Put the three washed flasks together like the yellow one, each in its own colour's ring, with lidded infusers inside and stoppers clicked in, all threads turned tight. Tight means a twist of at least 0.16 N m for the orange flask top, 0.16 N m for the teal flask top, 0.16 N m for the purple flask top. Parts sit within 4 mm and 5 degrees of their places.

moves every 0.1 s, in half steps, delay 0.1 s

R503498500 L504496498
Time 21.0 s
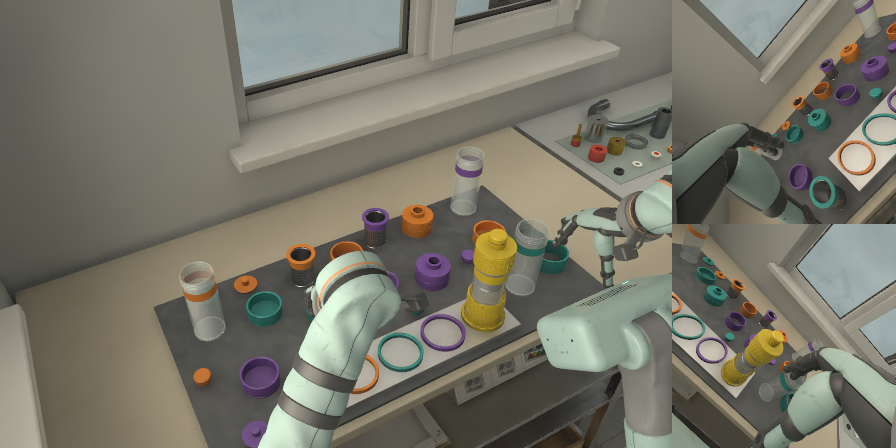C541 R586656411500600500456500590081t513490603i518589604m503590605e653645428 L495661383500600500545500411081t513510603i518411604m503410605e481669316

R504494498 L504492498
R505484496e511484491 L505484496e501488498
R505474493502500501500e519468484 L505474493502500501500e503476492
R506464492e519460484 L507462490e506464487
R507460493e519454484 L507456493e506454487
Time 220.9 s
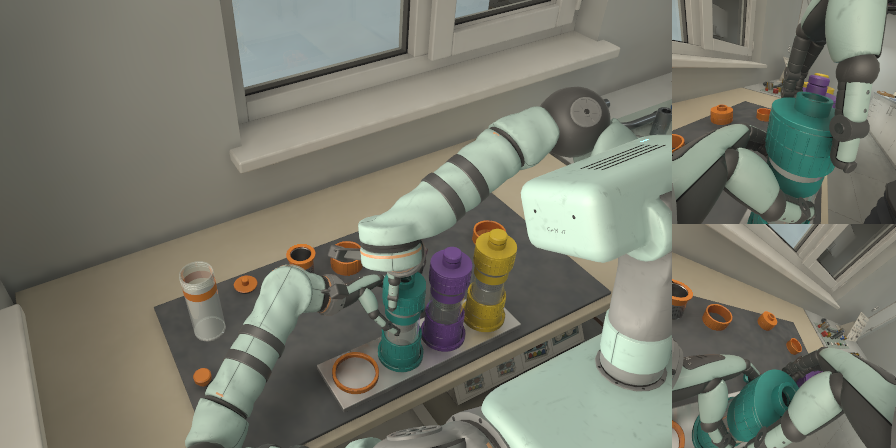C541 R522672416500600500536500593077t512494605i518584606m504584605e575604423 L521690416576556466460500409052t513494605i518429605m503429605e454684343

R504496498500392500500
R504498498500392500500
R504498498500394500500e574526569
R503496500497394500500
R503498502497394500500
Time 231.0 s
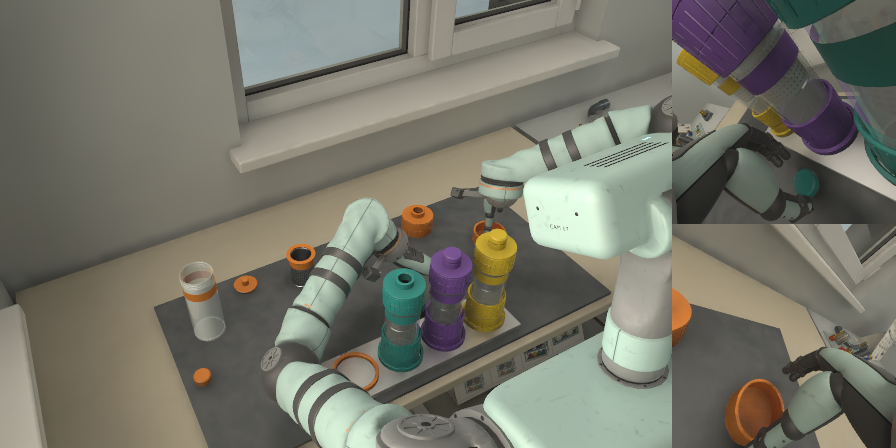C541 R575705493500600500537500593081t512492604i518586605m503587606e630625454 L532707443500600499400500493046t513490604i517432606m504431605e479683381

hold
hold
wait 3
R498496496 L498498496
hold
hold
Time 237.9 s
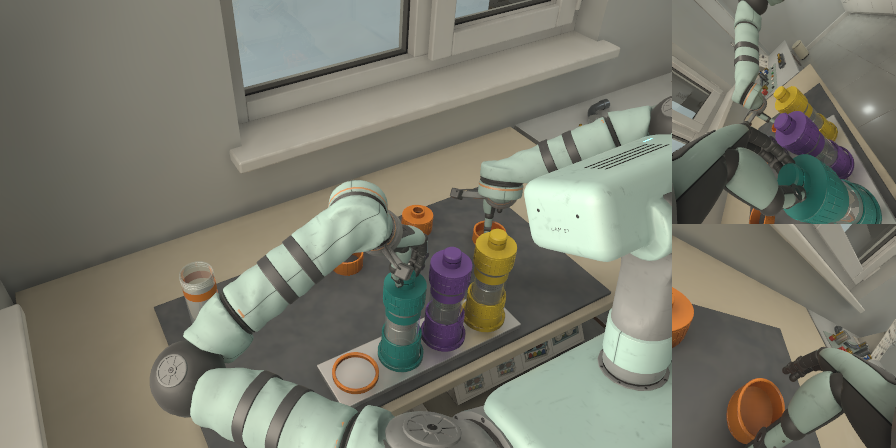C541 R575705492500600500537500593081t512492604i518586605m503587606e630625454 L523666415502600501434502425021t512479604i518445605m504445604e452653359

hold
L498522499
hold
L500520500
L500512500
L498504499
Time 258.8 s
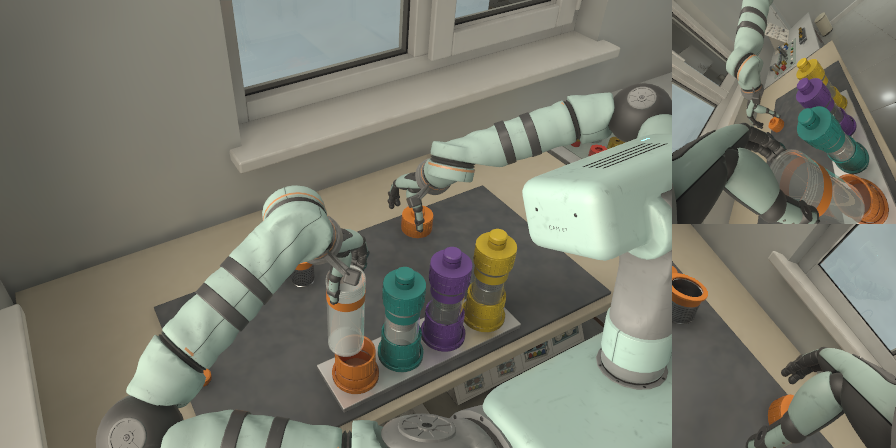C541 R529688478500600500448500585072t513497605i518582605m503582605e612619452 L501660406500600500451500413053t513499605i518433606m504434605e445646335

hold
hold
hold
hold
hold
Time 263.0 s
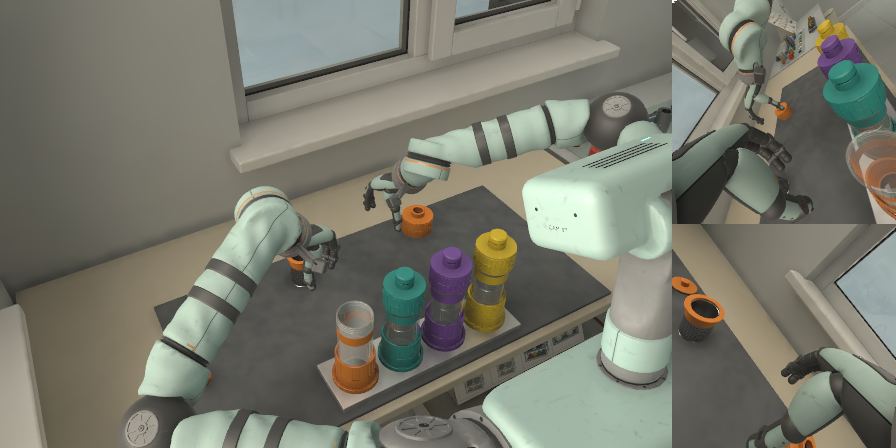C541 R515687476501600500436501577071t513498605i518582605m504581605e601622450 L487671423503600499453501412038t513488604i518437605m504439605e446656343

R406502473502484501500 L435538564502494504500t500495499i500506499m500503499
R407506469 L436544563502494504500t500498500i500501500m500501500
R411510466 L438548559502494504500t500496500i500501500
R420514468500498503500 L440552558500494503500t500500501
R434518473500496503500 L441556556500494503500t500498500i500502500m500501500
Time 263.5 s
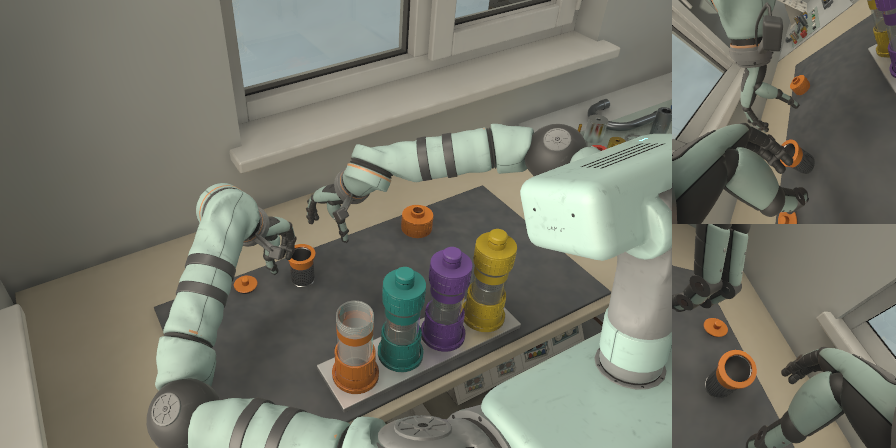C541 R488689469501600500427501568072t513497605i518582605m503582605e578631441 L469683441501600499458500409028t513481604i518441605m504441605e451664353

R456516483 L443560553502494504500t500501500i500499500m500500501
R477512491 L445562550502494504500t500500499i500499500
R493504495 L453556545t500501500m500499500
L462548537
L474536526
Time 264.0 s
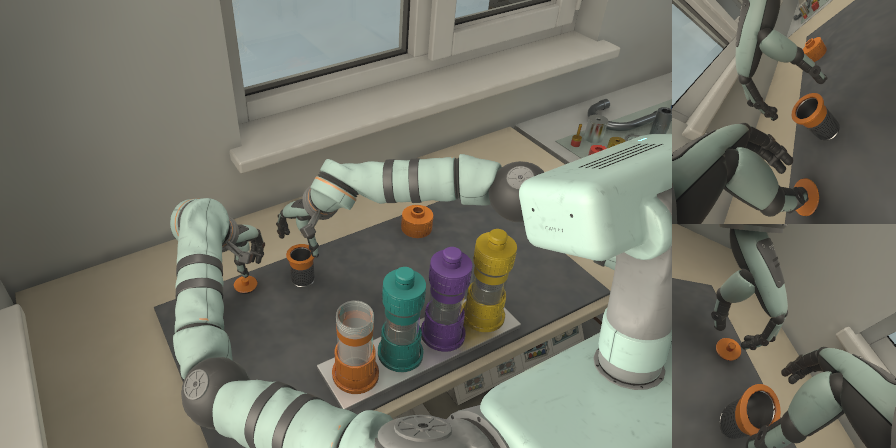C541 R476693465500600500426500567072t513497605i518582605m503582605e566639431 L452700456501600499462500408028t513481604i518440605m504441606e458669366

L484522516503498502500
R504496498 L494510505
hold
hold
hold
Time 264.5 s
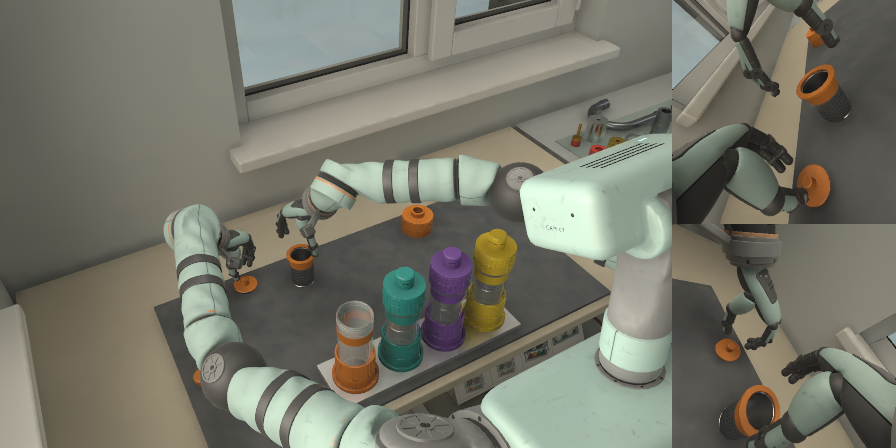C541 R476693465500600500426500567072t513497605i518582605m503582605e566640431 L448706460500600500462500407029t513481604i518440605m504440605e462669371

hold
hold
R507496497 L504496498
R510496497
hold
hold
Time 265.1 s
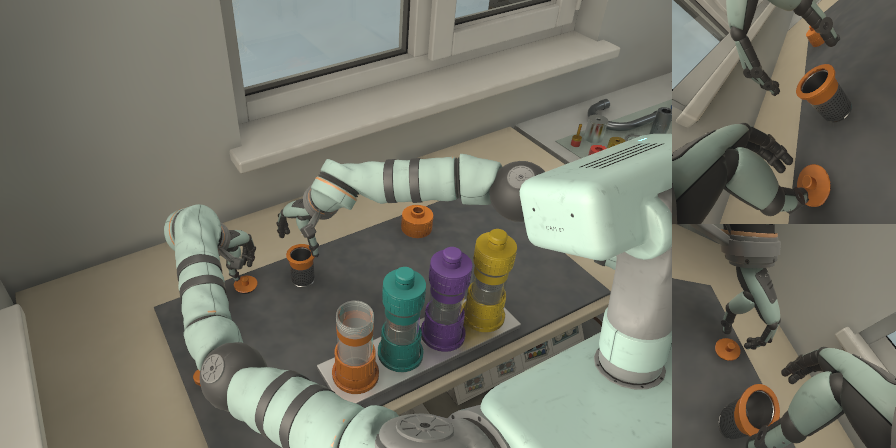C541 R476693465500600500426500567072t513497605i518582605m503582605e567639432 L448706460500600500463500407029t513481604i518440605m504440605e462669371

hold
R501504498
R500512500
R501520498
R504524498t500501500i500498500m500497500
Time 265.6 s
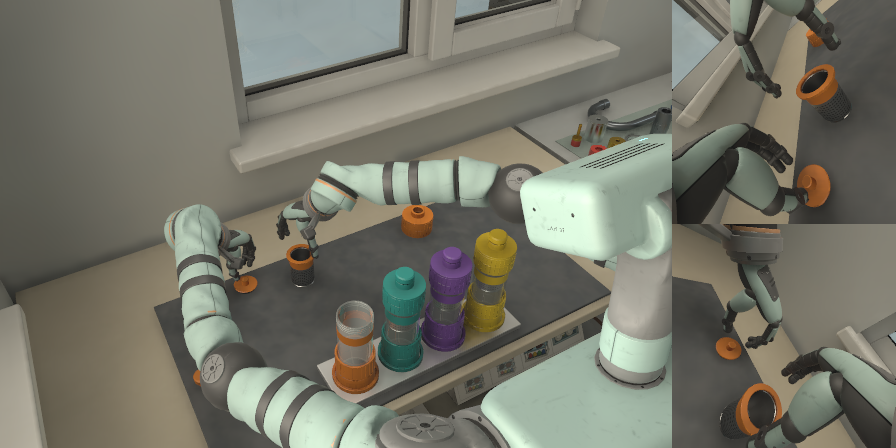C541 R476694465500600500426500567072t513497605i518582605m503582605e566641431 L448706460500600500463500407029t513481604i518440605m504440605e462669371

R507520497t500503500i500496500m500495500
R507512497i500496500m500495500
R504506498t500503500i500496500m500495500
R504504498t500503500i500496500m500495500
Ri500496500m500495500
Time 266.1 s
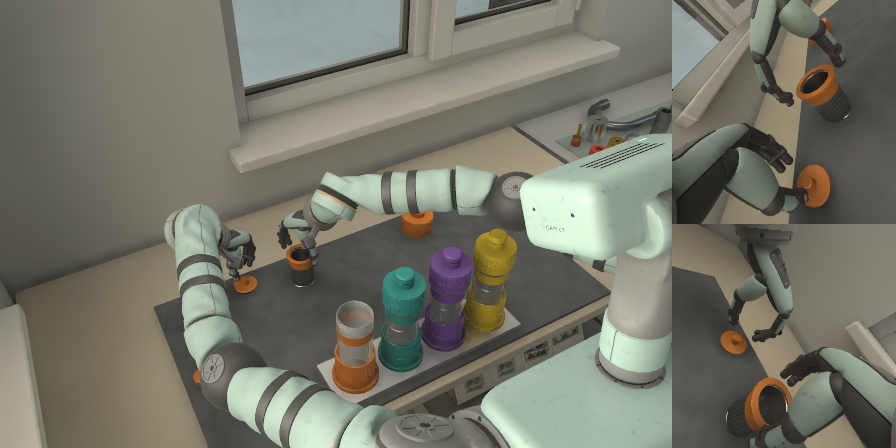C541 R476700465500600500426500567064t513500605i518577606m504576605e565644431 L448706460500600500463500407029t513481604i518440605m504440605e462669371

Rt500502500i500496500m500495500
Rt500502500i500496500m500495500
Rt500502500i500496500m500495500
Rt500502500i500496500m500495500
Rt500497500i500496500m500500499
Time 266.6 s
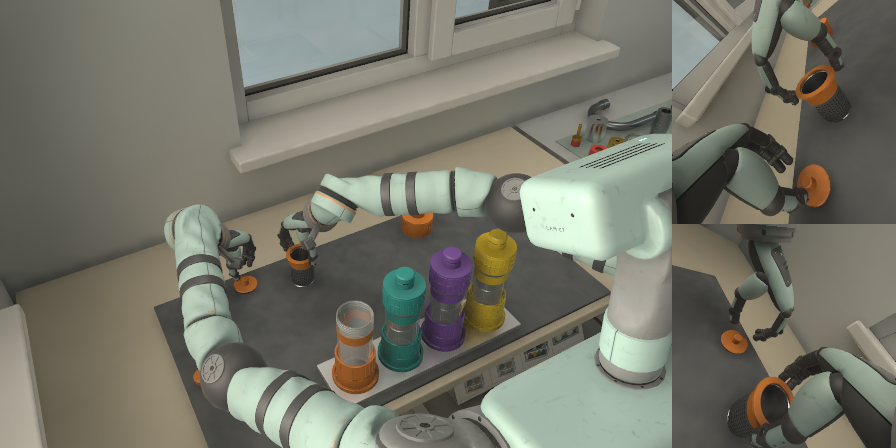C541 R476700465500600500426500567054t513503605i518571605m504569605e565644431 L448706460500600500463500407029t513481604i518440605m504440605e462669371

Ri500495500m500501500
Ri500495500
Rt500498500i500495500
Rt500501500i500499500m500499500
Rt500507500i500497499m500497499
Rt500513500i500494499m500496499
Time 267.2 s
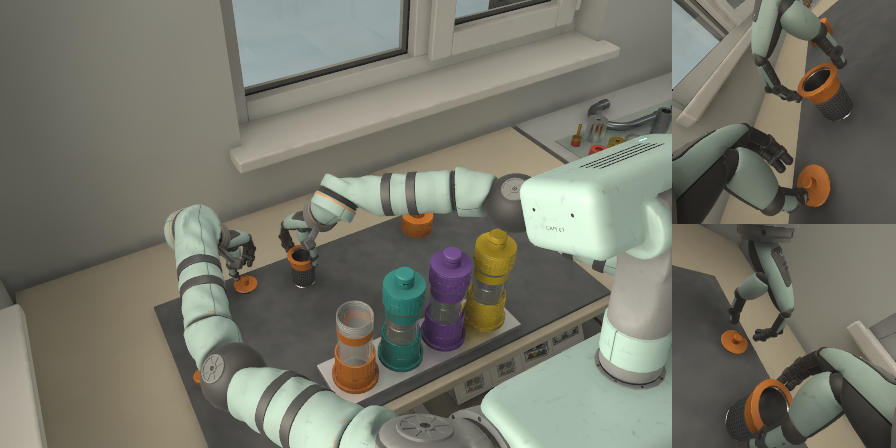C541 R476700465500600500426500567056t513499605i518565606m504569605e565644431 L448706460500600500463500407029t513481604i518440605m504440605e462669371

Rt500514500i500492498m500496499
Rt501513500i500490499m500495500
Rt501513500i499489499
hold
Ri499489498
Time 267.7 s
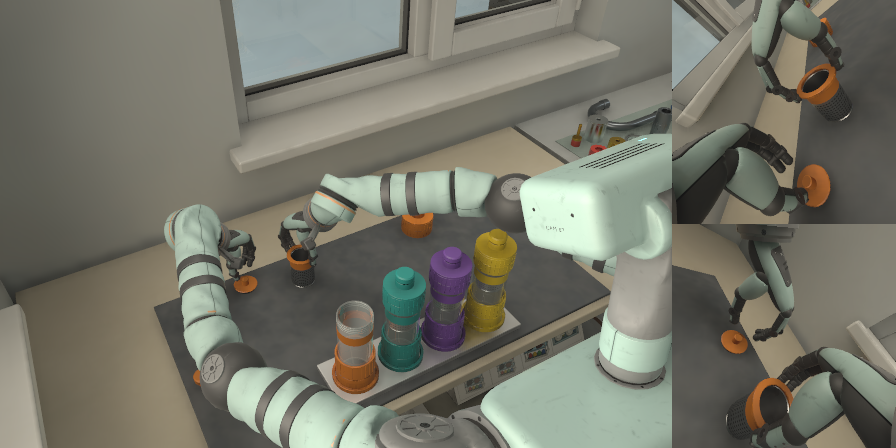C541 R476700465500600500426500567050t513503605i518565605m503566605e565644431 L448706460500600500463500407029t513481604i518440605m504440605e462669371

R507494497
R507484497t501512500i500491498m500497499
R505470496t501511500i500492499
R506448495m500498499
R508424489t501511500
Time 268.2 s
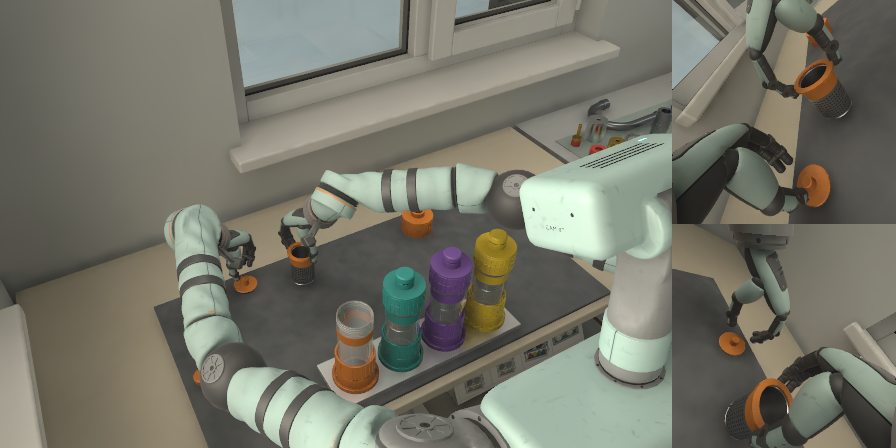C541 R476698465500600500426500567050t513502605i518565605m503565605e566642431 L448706460500600500463500407029t513481604i518440605m504440605e462669371

R515408479t501510500
R519404467500498500500
R525406454i500492499
R530414443498498499500
R533422433
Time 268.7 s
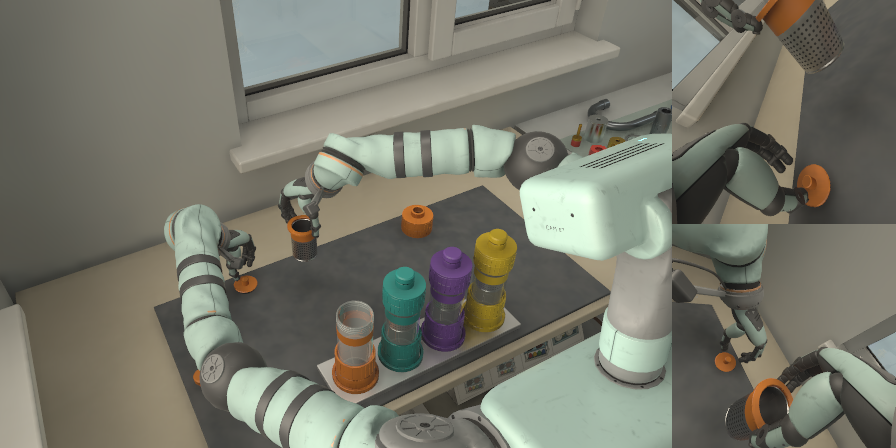C541 R479675458499600501425499566051t513502605i518565605m503566605e571625433 L448706460500600500463500407029t513481604i518440605m504440605e462669371

R536432425
R538440419e531450495
R541448414498498499500
R544458411
R543466408i499493499
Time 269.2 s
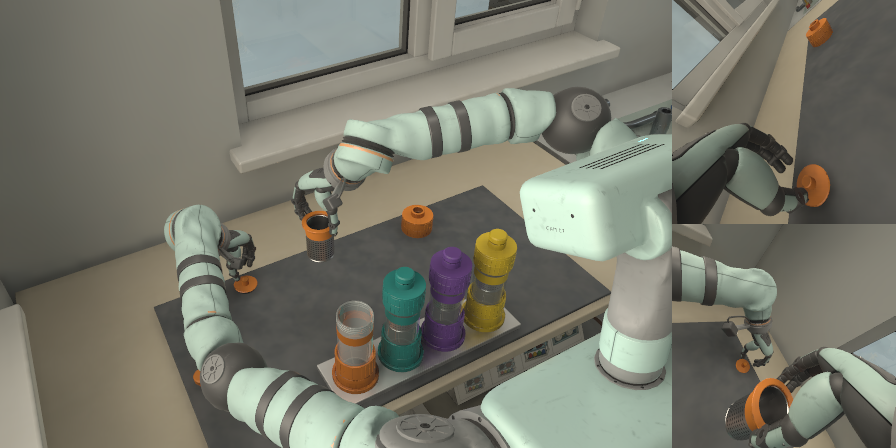C541 R488657438500600500424499565051t513502605i518565605m503566605e581608432 L448706460500600500463500407029t513481604i518440605m504440605e462670371

R543474405500498500500
R543484405
R540496413
R536506425
R525512447
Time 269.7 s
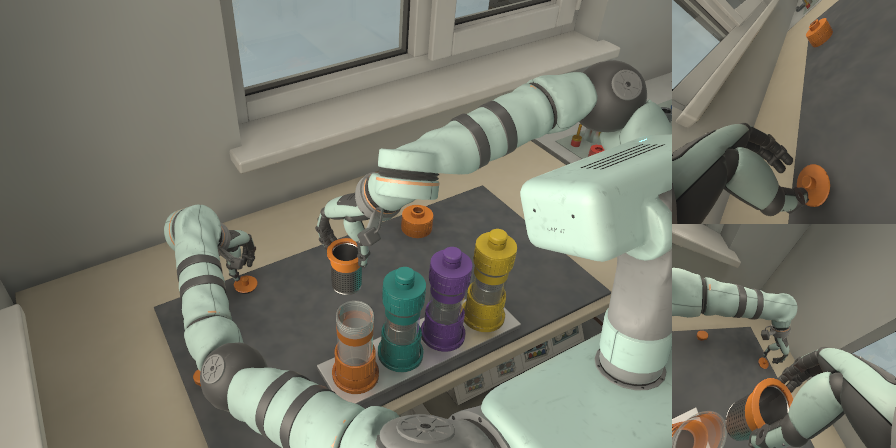C541 R499652413499600501424499565051t513502605i518565605m503566605e586597426 L448706460500600500463500407029t513481604i518440605m504440605e462670371

R516512470498498499500
R509506487
R505500496498500499500
hold
hold
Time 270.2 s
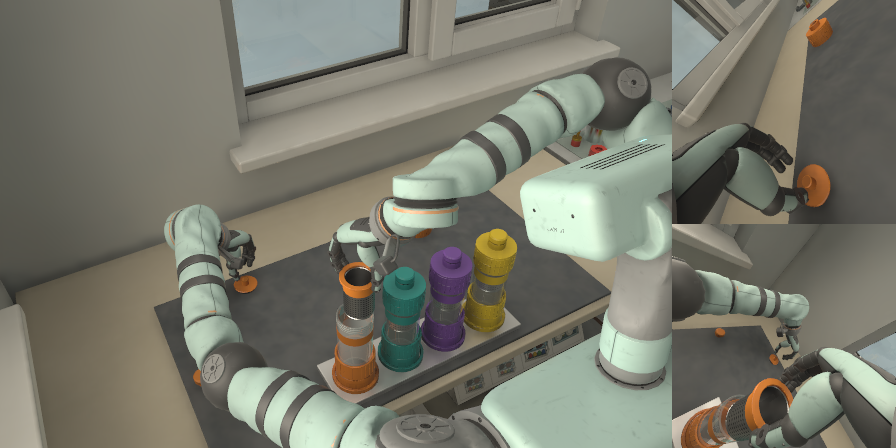C541 R503655405500600500423500564051t513502605i518565605m503566605e586595424 L448706460500600500463500407029t513481604i518440605m504440605e462670371

hold
hold
R500496500
hold
hold
R503498500
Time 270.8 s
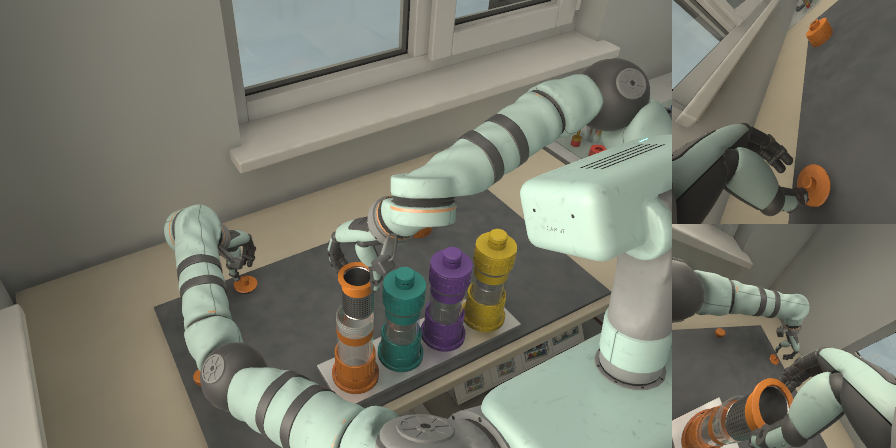C541 R502655405500600500423500564051t513502605i518565605m503566605e586595424 L448706460500600500463500407029t513481604i518440605m504440605e462670371

hold
hold
R499502502 L506504499
R498508503 L508512499499500502500t500497500i500502500m500503500
R498514503498500499500t499510500 L507518500t500495500i500504500m500505500
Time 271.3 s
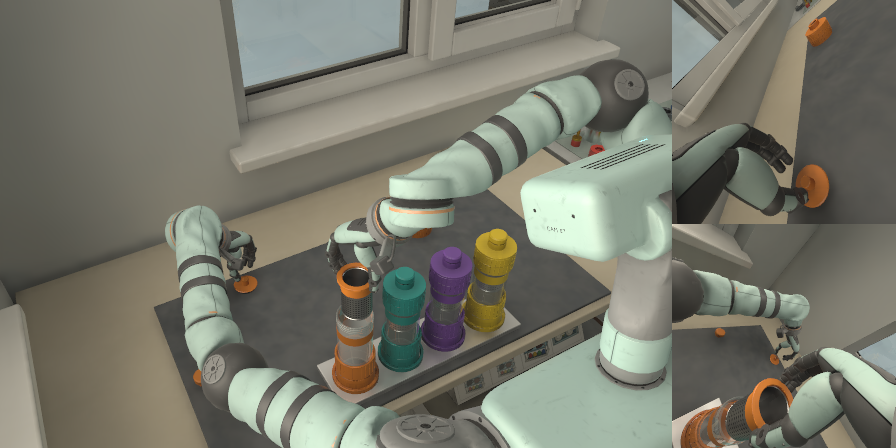C541 R502656405500600500423500564051t513502605i518565605m503566605e585596424 L448707460500600500463500407029t513481604i518440605m504440605e462670371

R502518501 L506522499t500495500m500505500
R503526500 L504520498t500495500i500504500m500505500
R504534498 L502512497500500500500t500496500i500504500m500505500
R504538498 L502506497t500496500i500504500m500505500
R504538498 L504502498t500496500i500504500m500505500
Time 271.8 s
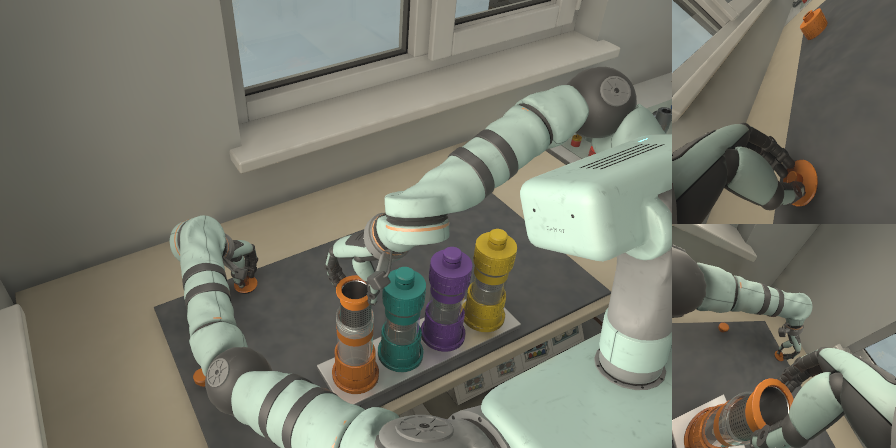C541 R501664406501600499423501564051t512502604i518565605m503566605e583599426 L449713460500600500462500407015t513475604i518446605m504448605e463672372

R504540498t502510501 Lt500496500i500504500m500505500
R503538500 Lt500496500i500504500m500505500
R503528500 Lt499500500i500505500m500501500
R503520500 Lt500496499i500501499m500501499
R503512500 Lt500492497i500503498m500502498
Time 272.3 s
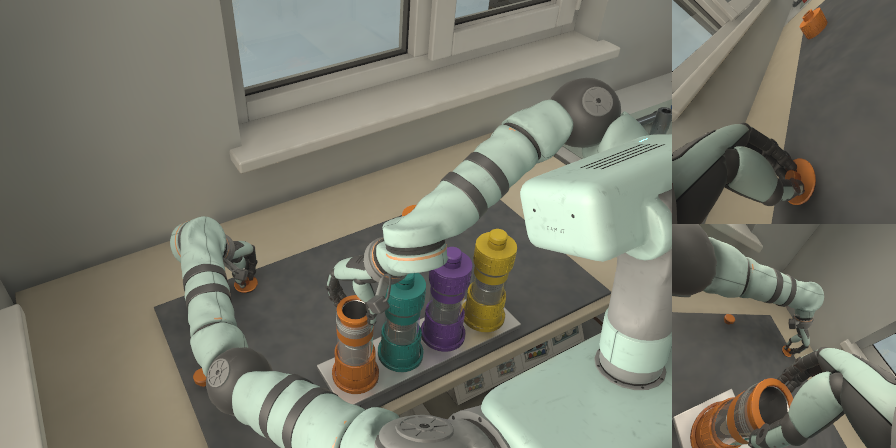C541 R501674406501600499423501564051t513502605i518565605m503566605e580603427 L449713460500600500463500407009t513473605i518451606m504452606e463673372

R503506500 Lt501490497i500503498
R504502498 Lt501493498
Rt500507500i500495499m501499500
Rt500503500i500498500m500499500 L503496500
Rt500499500i500501500m500501500
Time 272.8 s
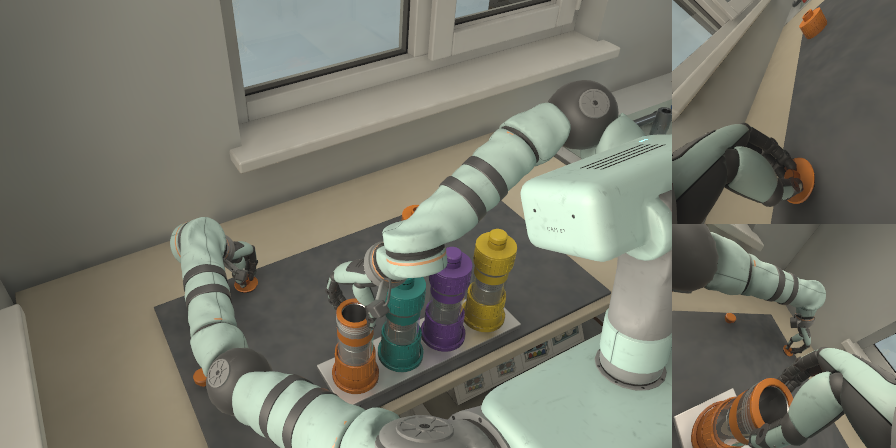C541 R501675406500600499423501564051t513502605i518565605m504566605e579604427 L449713460500600500463500407007t513471604i518450605m503452605e463673372

Rt500499500i500501500m500501500
Rt500498500i500502500m500502500
Rt500498500i500502500m500503500
Rt500494500i500507500m500508500
Rt500493500i500514500m500512501
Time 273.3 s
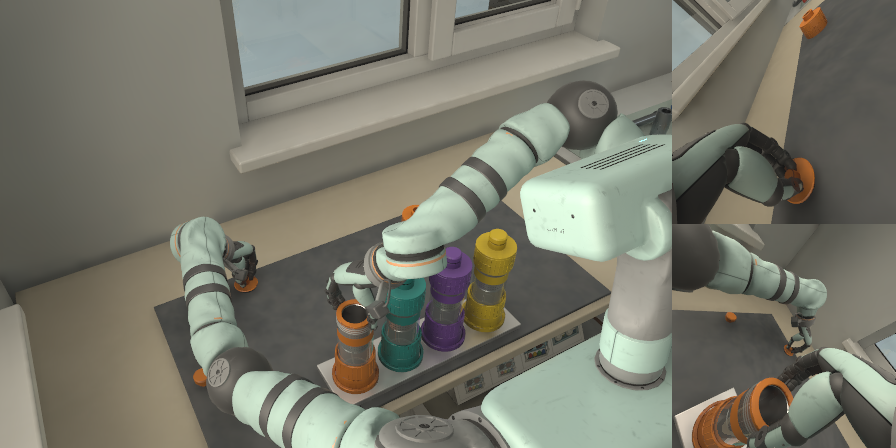C541 R501676406501600499423501564057t513499605i518569605m503569605e579605427 L449713460500600500463500407007t513471604i518450605m503452605e464673372

Rt500496500i500511500
R503494500t500503500i500504500m500504500 L504494498
R503484500 L504486498
R503470500t499504500 L504472498
R503452507502502501500t500504500 L506448495
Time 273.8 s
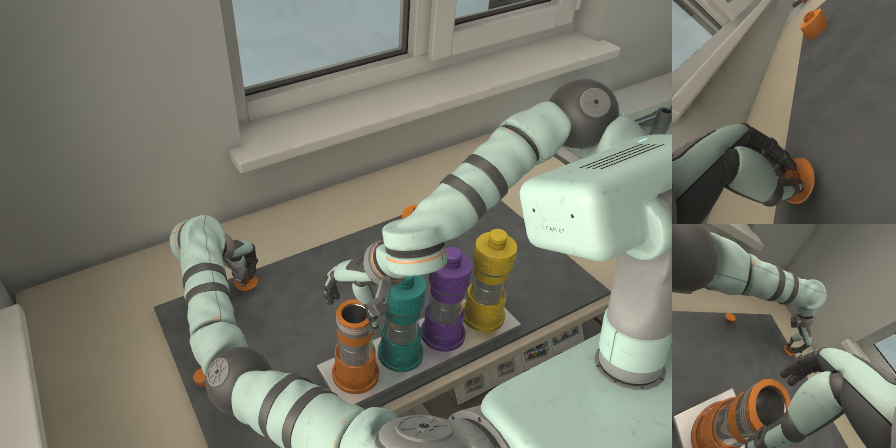C541 R501674406501600499423501564069t513497605i518579606m503579605e580604427 L449712460500600500462500407007t513471604i518450605m503452605e463672372

R503438520t500497500i500505500m500505500 L510426490500498500500
R504438542500504500500t500494499i500508499m500508500 L524414480
R508448565 L535412471500498500500
R516466585500504500500i500503500 L545418461500498500500t500493498i499505499m500503499
R522482597500506500500 L553424452498498499500t500492497
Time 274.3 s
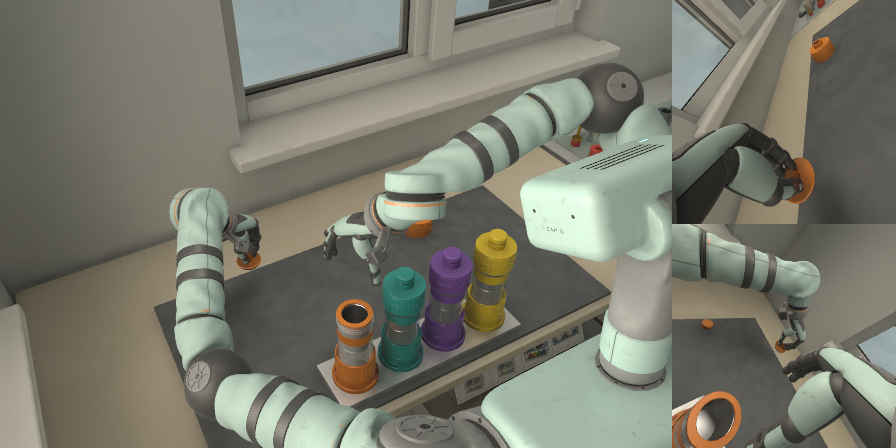C541 R502660417500600499425501566080t513493604i518586605m503586605e587599429 L454691455499600500464500407007t513471604i518450605m503452605e458667367

R528494603502506501500t500499500 L560432447498496499500t500491497
R533504599502506501500 L562436443i500506498m501504499
R537514597502508501500 L566442439500498497500
R538520595502508501500 L566448434500498497500
R542526593500506500500 L567452433498498499500
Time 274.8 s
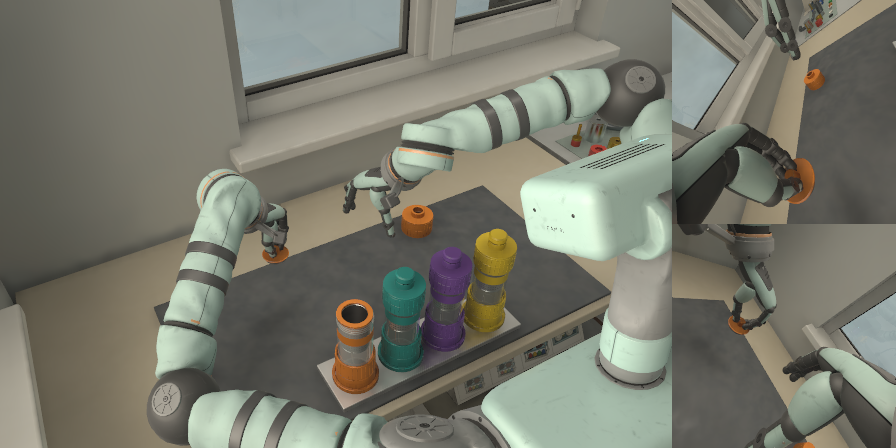C541 R510661445500600499429500571081t513492604i518586605m503586605e599603439 L470675440499600500467500406007t513470604i518450605m504452606e450661354

R541530590501506498500 L567458433498498499500
R544534590501506498500 L569464431500498497500
R545536586502506501500 L568468428500498497500
R546542584502506501500 L570474425498498499500
R545546581502506501500 L569484424498498499500
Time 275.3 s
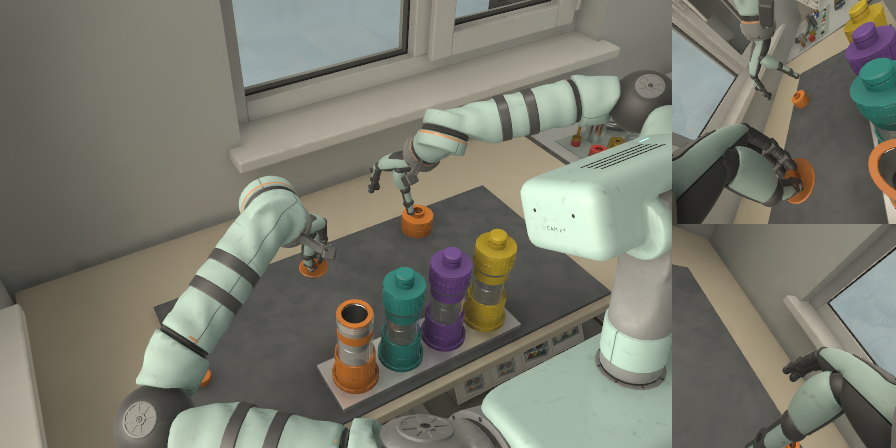C541 R521671471500600500433500575081t513492604i518586605m503586605e610611448 L488665421499600501470500405007t513471604i518450605m504452606e446652342

R544550580502506501500 L561496431498498499500
R543554577500506500500 L553504442e498490482
R541558573500506500500 L539508459e498500489
R539562569 L525508476e497504493
R533560560502502501500 L513504489
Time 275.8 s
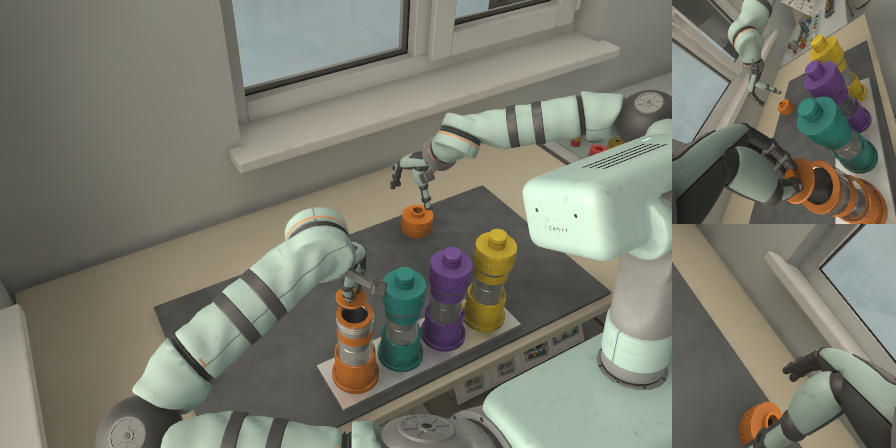C541 R533687492500600499437501578081t513492604i518586605m503586605e616623453 L502666406499600500471500404007t513471604i518450605m504452606e445646335

R525554547 L505498496t500493498i499505498
R517542532 Lt500495499i499504499m500503499
R512528521
R506512509
Lt500493498
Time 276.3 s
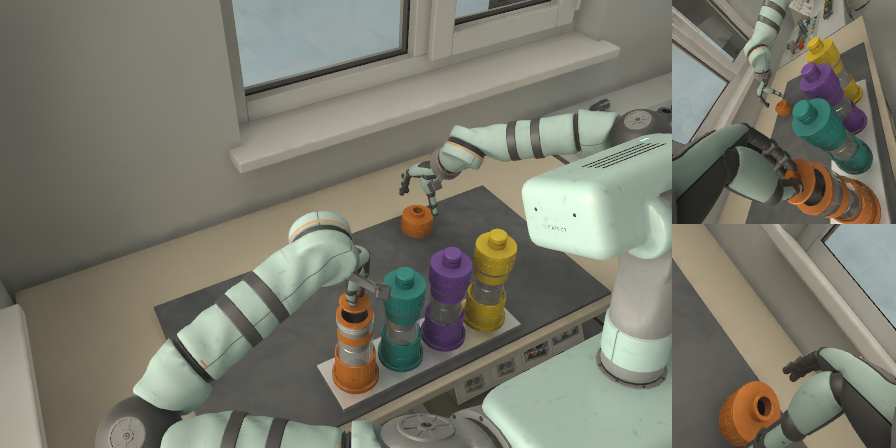C541 R538700503500600500438500578081t513492604i518586605m503586605e618632456 L502666405500600500471500404008t513472605i517450605m504452606e445646335

hold
hold
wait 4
R498506499 L502502497501498496500
R498518499t500504500i500498500m500497500 L500508497502498494500
R498528499t500507500i500496500m500495500 L500512497
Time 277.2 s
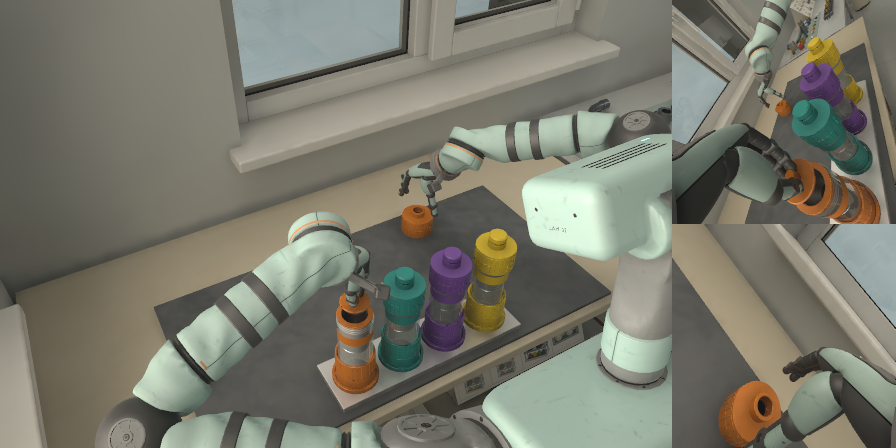C541 R537701503500600500438500578081t513492604i518586605m503586605e617633456 L503667405501600500471500404008t513471605i517450605m504452606e445646334

R501534498t500506500i500496500m500495500 L501516498
R503530500t500505500i500495500m500495500 L504518498
R501520498t500506500i500495500m500495500 L504514498
R502512497t500502500i500495500m500495500 L501510498
R502506497i500496500m500495500 L501506498
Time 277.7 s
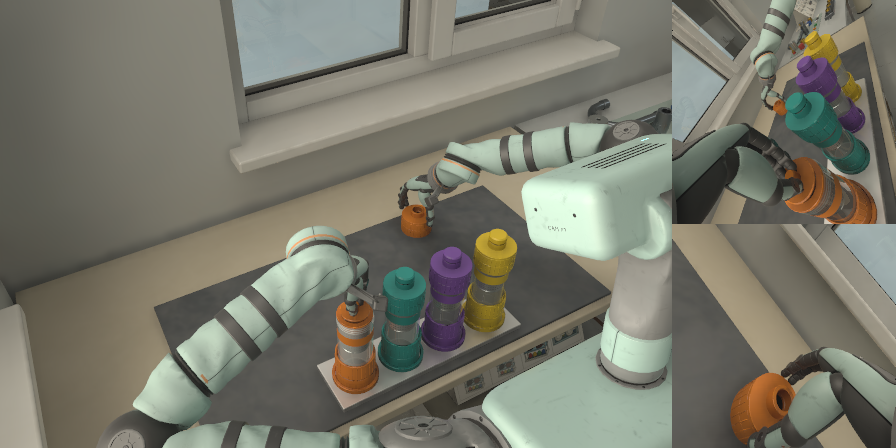C541 R537709503500600500438500578067t513500604i518579605m503579605e616638457 L502672405502600500471501404008t513471605i517450605m504452606e445650332

R501502498i500495500m500495500
Rt500503500i500499500m500499500 Lt500495499i500503499m500502499
Rt500508500i500498500m500499500 L501500498t500498500i500501500m500501500
Rt500513500i500495500m500498500 Lt500501500i500499500m500499500
Lt500502500i500498500m500498500
Rt500512500i500492500m500495500 Lt500502500i500498500m500498500
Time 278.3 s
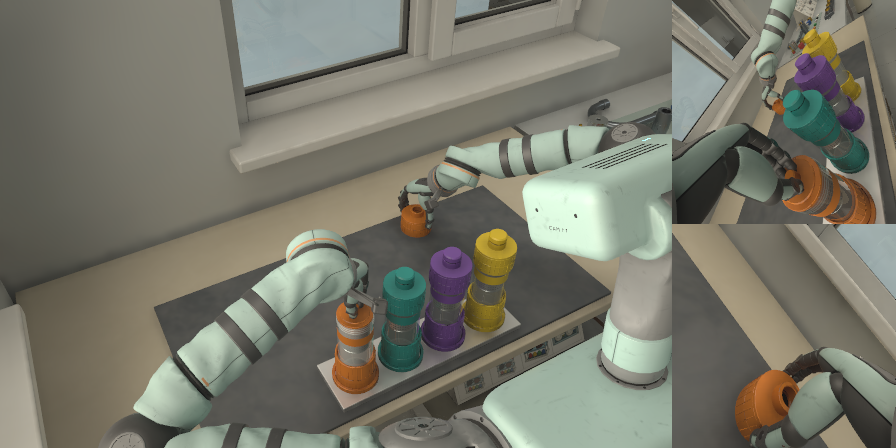C541 R537710503499600500438500578061t513503604i518576605m503576605e615639457 L502672405502600501471501404008t513472605i518450606m504452606e445650332

Lt500503500i500497500m500497500
Lt500507500i500495500m500492500
L501500498500502500500t499510500i500494500m500488500
Lt499511500m500488500
Lt499509500i500496500m500491500
Lt500507500i500497500
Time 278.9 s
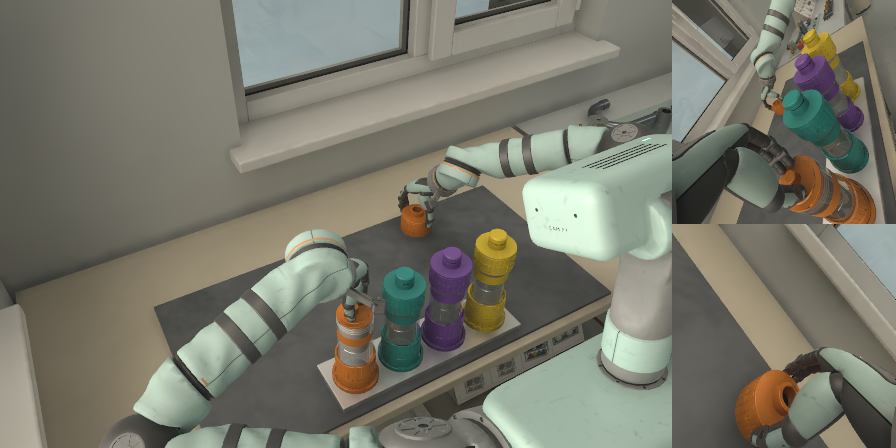C541 R537710503499600500438500578060t513503604i518575605m503576605e615639457 L502673405502600500471501404025t513479604i518443605m504441605e445650332

Lt501500500m500498500
L503498500t500496500
R502496497 L503496500t500496500i500502500
R502486497 L501488498t500495500m500504500
R501470498 L501478498498500499500t500496500
